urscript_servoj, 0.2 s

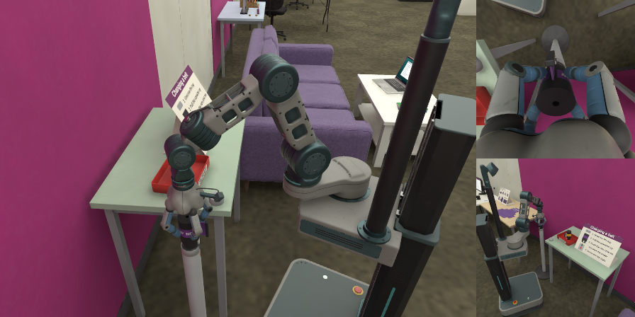R joints -47 1 17 114 0 49 -13, 414 381 115, 0 1 -100, 50 87 0, 48, tips 0 -33 156, 33 0 157, 0 33 156, -33 0 157. Torso joints 586. Base. Camera -46 927 833, 39 -73 -56, -88 -48 0
servoj([-0.8261, 0.0123, 0.3034, 1.9815, -0.0074, 0.8532, -0.2302])
rq_move(179)
set_thumb([0.000, -0.033, 0.156])
set_index([0.033, 0.000, 0.157])
set_middle([0.000, 0.033, 0.156])
set_ring([-0.033, 0.000, 0.157])
set_torso([0.586])
set_base([0.000, 0.000, 0.0000])

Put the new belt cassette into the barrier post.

servoj([-0.8251, 0.0117, 0.3132, 1.9889, -0.0072, 0.8371, -0.2305])
rq_move(203)
set_thumb([0.000, -0.007, 0.144])
set_index([-0.011, -0.003, 0.128])
set_middle([0.002, -0.009, 0.129])
set_ring([0.009, -0.003, 0.131])
set_base([0.000, 0.000, -0.0004])
